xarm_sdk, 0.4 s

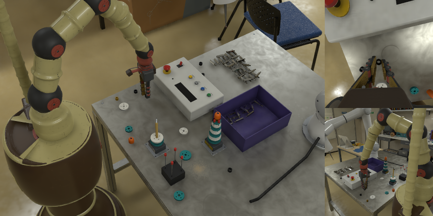R 504 173 43, 0 0 -100, 0 -100 0, 17. Base. Camera 39 -1154 1498, 25 62 -74, 92 -39 -1
arm.set_servo_cartesian([503.6, 172.9, 43.0, 179.9, -0.1, 0.1])
arm.set_gripper_position(108)
base.move(0.0, 0.0, 0.0)

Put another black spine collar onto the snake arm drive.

arm.set_servo_cartesian([490.0, 117.4, 118.4, 179.9, 0.1, 0.1])
arm.set_gripper_position(78)
